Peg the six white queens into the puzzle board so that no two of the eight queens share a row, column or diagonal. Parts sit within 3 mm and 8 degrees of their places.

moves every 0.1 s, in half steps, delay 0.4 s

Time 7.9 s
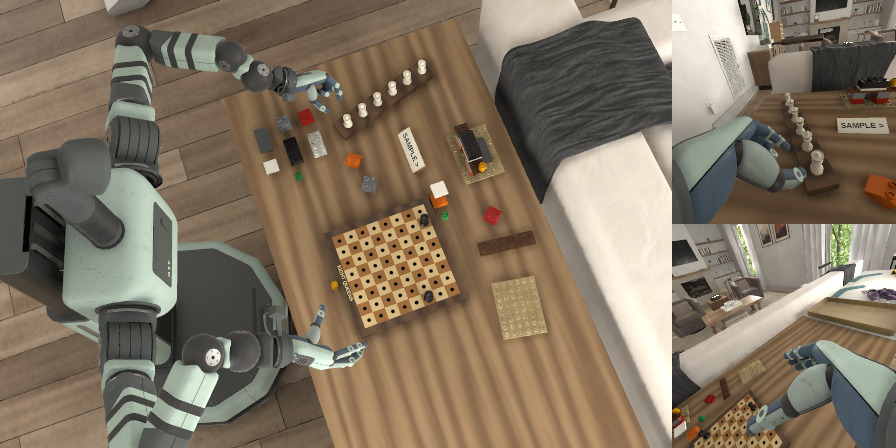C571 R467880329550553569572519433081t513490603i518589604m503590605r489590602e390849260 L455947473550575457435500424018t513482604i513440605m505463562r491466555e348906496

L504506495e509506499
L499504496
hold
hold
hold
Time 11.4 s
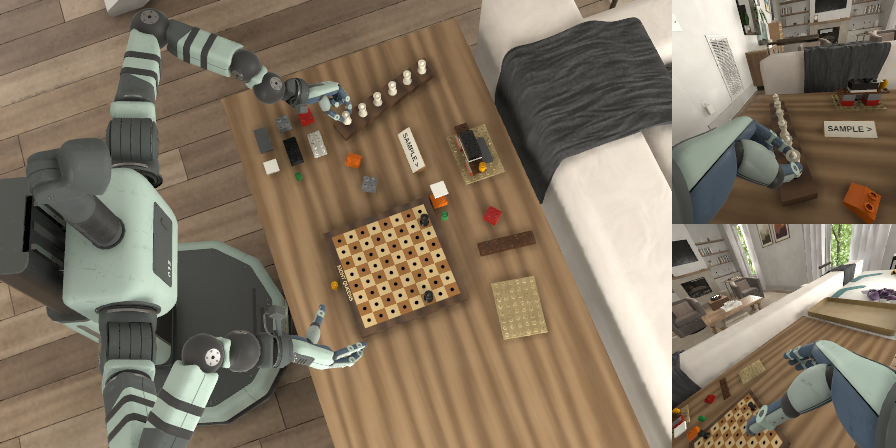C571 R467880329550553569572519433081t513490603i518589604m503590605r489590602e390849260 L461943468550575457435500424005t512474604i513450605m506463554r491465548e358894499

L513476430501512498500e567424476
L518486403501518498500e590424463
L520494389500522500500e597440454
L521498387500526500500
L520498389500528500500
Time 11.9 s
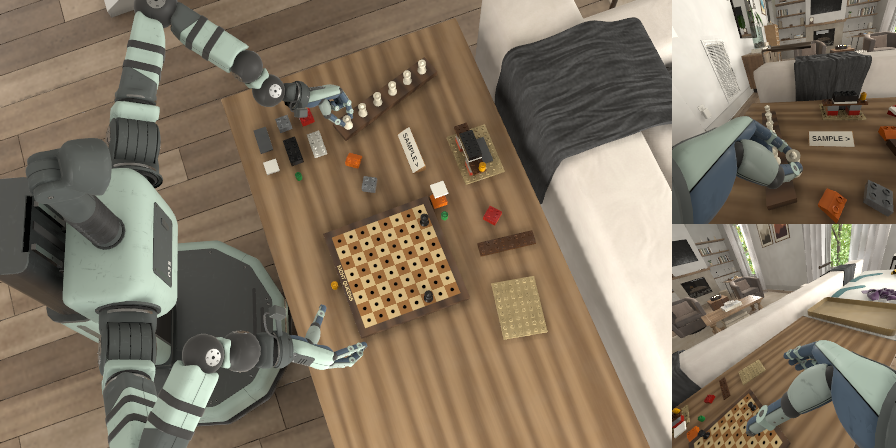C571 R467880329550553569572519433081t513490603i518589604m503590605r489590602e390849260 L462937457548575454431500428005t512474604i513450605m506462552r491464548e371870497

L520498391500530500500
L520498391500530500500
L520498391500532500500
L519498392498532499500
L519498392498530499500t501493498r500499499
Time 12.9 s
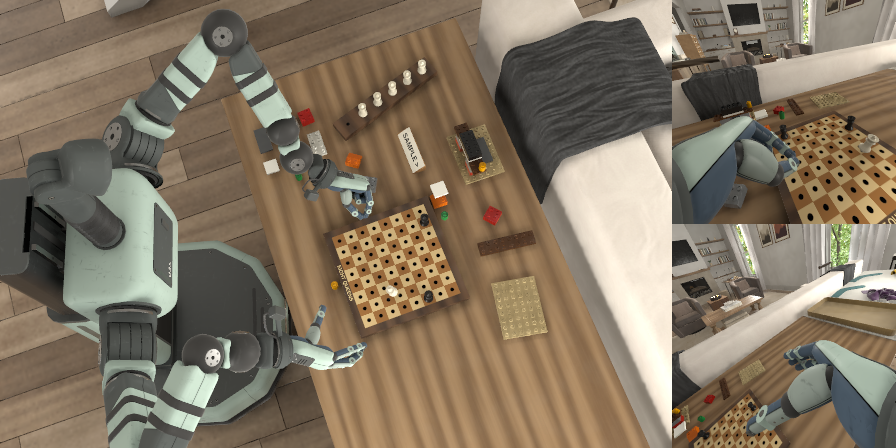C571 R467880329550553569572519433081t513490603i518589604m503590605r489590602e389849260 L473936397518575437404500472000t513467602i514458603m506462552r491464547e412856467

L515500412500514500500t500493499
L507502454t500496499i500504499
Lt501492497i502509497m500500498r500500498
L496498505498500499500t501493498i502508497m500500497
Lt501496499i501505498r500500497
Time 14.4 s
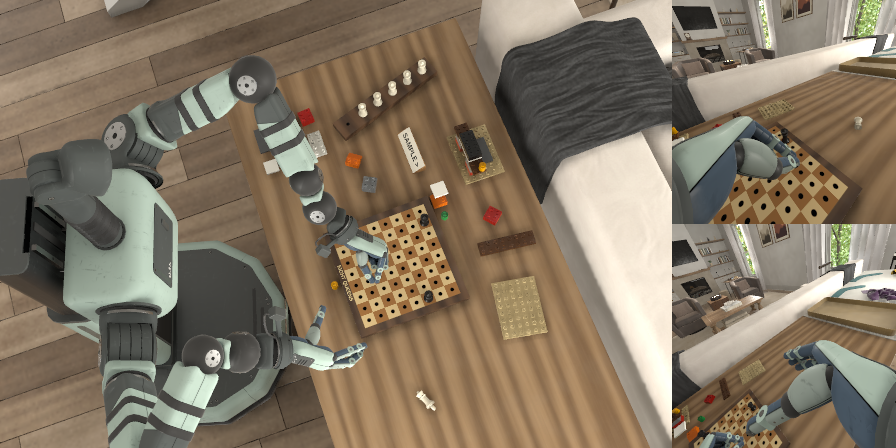C571 R467880329550553569572519433081t513490603i518589604m503590605r489590602e389849259 L478937368505575435400500492000t512466604i514457605m506463558r491465550e423858446

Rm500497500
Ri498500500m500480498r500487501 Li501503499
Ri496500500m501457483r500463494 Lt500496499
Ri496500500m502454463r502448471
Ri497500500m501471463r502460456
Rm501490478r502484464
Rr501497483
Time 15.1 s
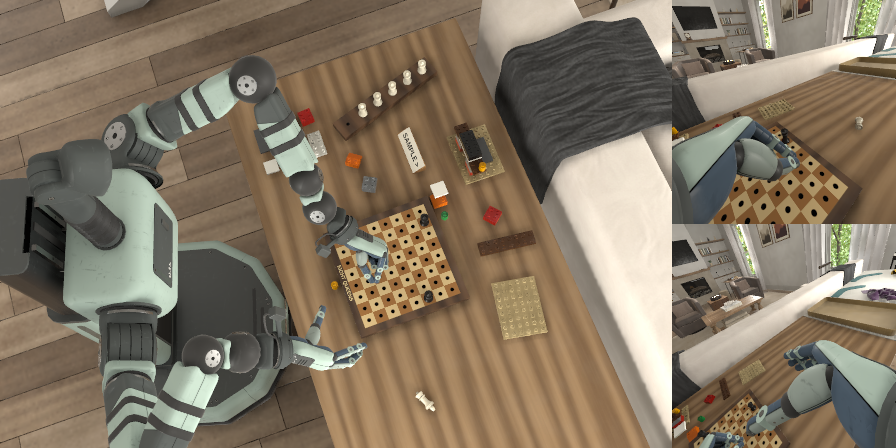C571 R467880329550553569572519433080t513490603i517589604m503576604r489581603e389849259 L478937368505575435400500492000t512467604i514458605m506463558r491465550e423858446

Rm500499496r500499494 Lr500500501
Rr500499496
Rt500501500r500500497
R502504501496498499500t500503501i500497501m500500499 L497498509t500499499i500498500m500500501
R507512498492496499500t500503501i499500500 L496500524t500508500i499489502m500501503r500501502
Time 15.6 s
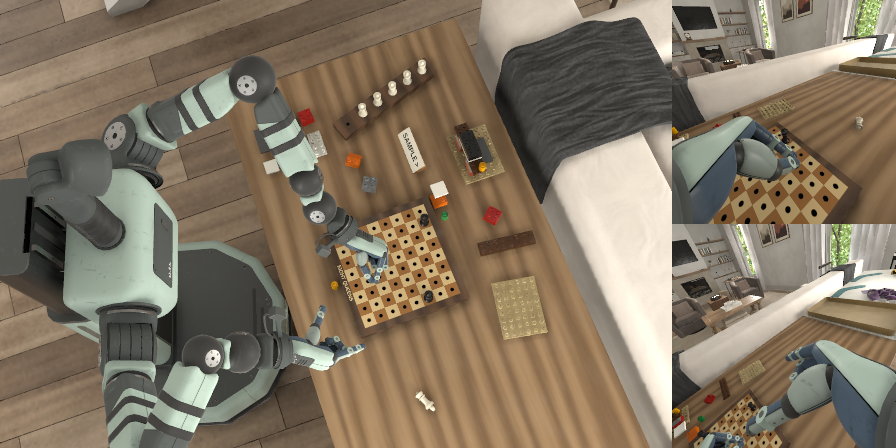C571 R467880329550553569572519433061t513489603i513589604m505537566r492534559e389849259 L478937368505575435400500492000t512467604i515458605m506463558r491465550e423858446

R513522494487492500500i500497501 L494500544t500515500i499485501m500501504r500501504
R515528492482488498500t500503501i500497501 L490500562t500515500i498480501m500500504
R518532491476484496500i500499500 L487502578500494500500
R520534490472482497500t500511502i500491502m500500498r500500499 L484502592500486500500t500504500i499493499
R522536491470480496500t500501500i500498500m501500500r500501500 L482502606500478500500
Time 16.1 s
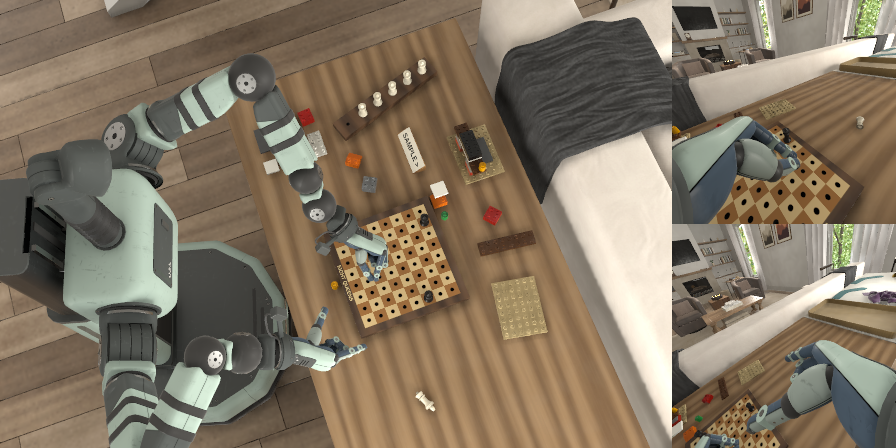C571 R468882328549555568573516434058t513492604i512588604m505537563r492534555e390851259 L478937371505575435400500492000t512471604i514455606m506464560r491466552e422858450

R522532492470480496500t500501500i500496501r500501500 L480502611498470499500
R517532493469480498500t500509501i500489501m500500499r500500499 L480504609498466499500
R517530493467480497500t500499499i500500499m499500500r500499500 L482504606500462500500
R516528495468480496500t500500499i500500499 L482504599500462500500t501499500i500501500e457506547
R515528494470478496500t500498499i500503499m500500501r500500501 L482502593501462498500e461508540
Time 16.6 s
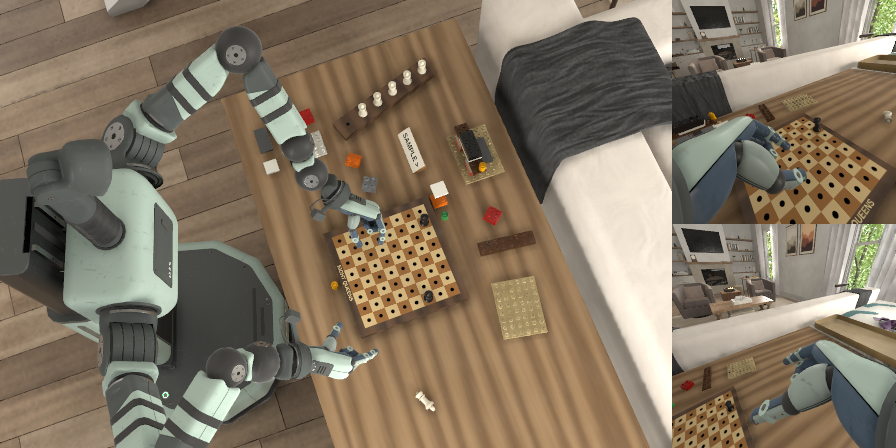C571 R474892325540569560583500445048t513498605i513581606m505537562r492534555e393855258 L475938394513575436402500480020t512483604i513439606m506463563r491466555e412857467

R515526494470478496500t500502500i500498500 L482502593501460498500e463504534
R515526492470480496500t500504500i500495500 L482502591500460500500t500499500e468504527
R515528494468480496500t500514500i501485500m500500498r500500498 L482502591500460500500e466502527
R512528496467480497500t500499500i500500499m500499500r500500499 L484502594500462500500e467502523
R512526496469480498500t500499500i500501500m500500501r500500501 L482502599500462500500
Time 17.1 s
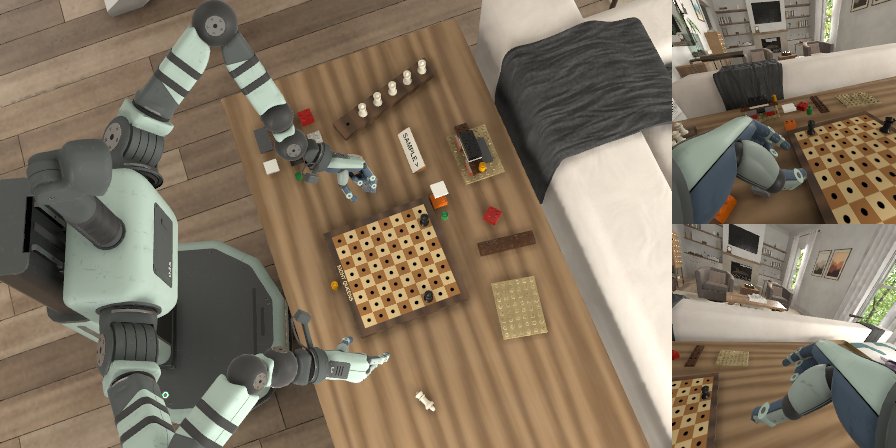C571 R478901323532584544592484465045t513500605i513578606m505537562r492534555e396856259 L471939421535575444415500447019t513483604i513439606m506463563r491466555e400858480

R513526494470480496500i499500500m500500501r500500501 L482502606500462500500
R514526496470480496500t500509499i500488499m500500499r500500499 L482504606501466498500
R514526496470480496500t500498499i500499500m500501500r500500501 L482506606501470498500
R512526496470480496500t500500499i500501500m500501500r500500501 L482508597500478500500
R512526496470480496500t500501500i500503500m500500501r500500501 L484510585500488500500
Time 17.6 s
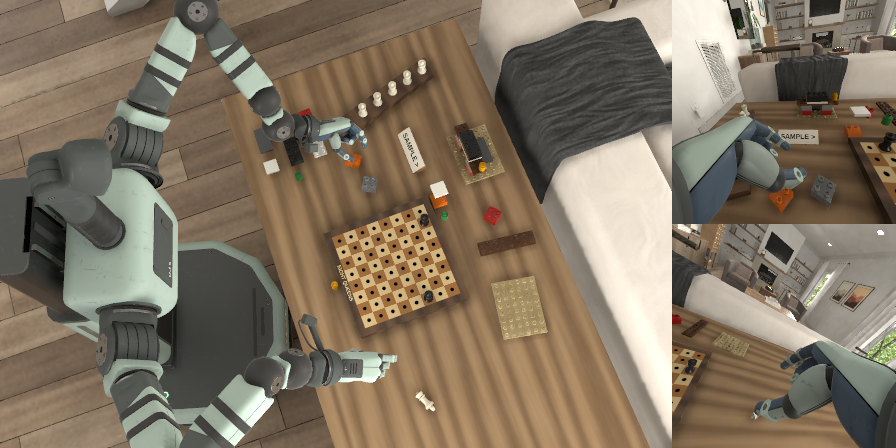C571 R482909321528593524596474489038t513504605i513572605m505536562r492534555e400856261 L467940447553574459439500421018t513482604i513440606m506463563r491466555e389859487

R510528495467480497500t500505500i500498500 L489514566
R512528496467480497500t500506500 L491518547e458540520
R513530494470480496500t500505500i500497500 L494518530e477530511
R513532494470478496500t500506500i501494500m500500499r500500499e520512509 L496516513
R513530492470480496500t500514498i501485497m500500497r500500498 L497510503
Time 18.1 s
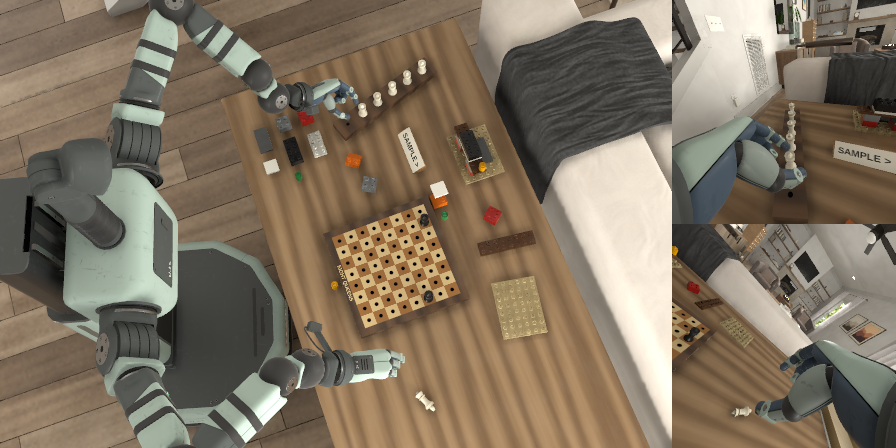C571 R486917319528596502595472516033t513507604i513568605m505537563r492534556e405855265 L463942473560574470456500410018t513482604i513440606m506463563r491466555e373868496

R513532494469480498500t499500500i500499500m500500499r500500499
R513534494470480496500t499500500i499501500m500500501r500500501 L498500499
R513534494470480496500t500499501i500501501r500500501
R511538493469480498500t500499500i500501500
R513540492470480496500t500502500i500499500
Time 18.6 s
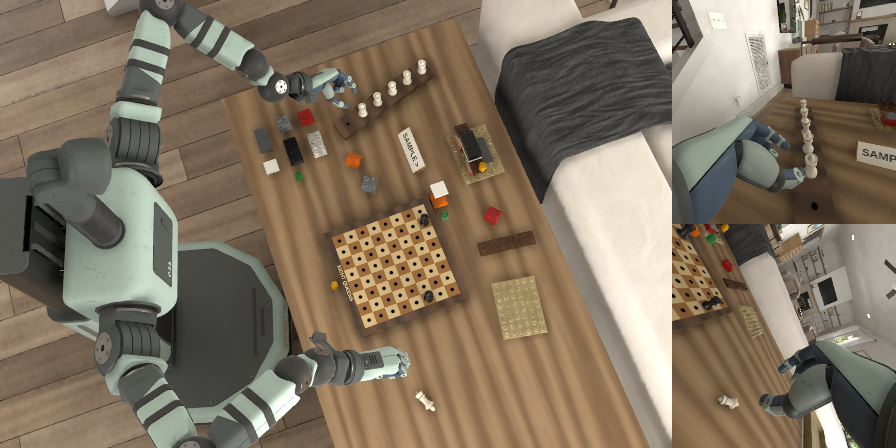C571 R490925317533592479588478541015t513519604i513557604m505537561r492534555e410857268 L462946478560574470456500410018t513482604i513440606m506463563r491466555e370873498

R513546492470480496500t500501500i499501500
R516548491472480497500
R516552491475484498500i500501500
R516556489484488499500e525532515
R516552491492494499500e520536509
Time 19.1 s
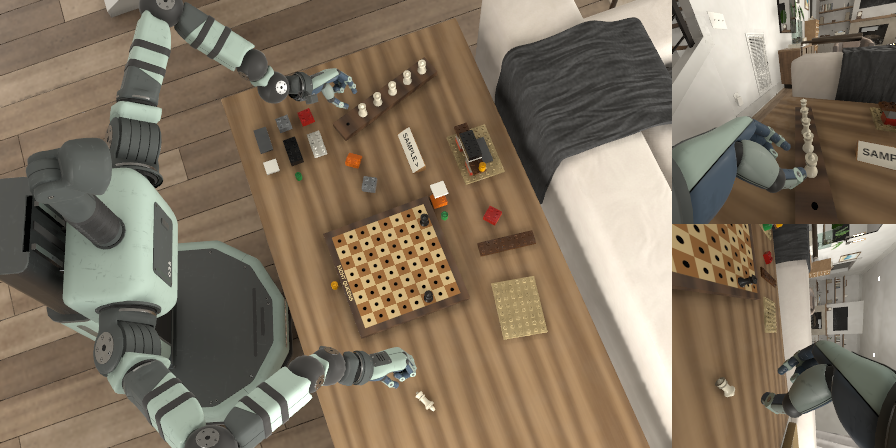C571 R495935314541582461578490562018t512517604i513560605m505537562r492534555e416859273 L463947478560574470456500410018t513482604i513440606m506463563r491466555e370873498

R511542491
R508530494
R504520495
R501510498
hold
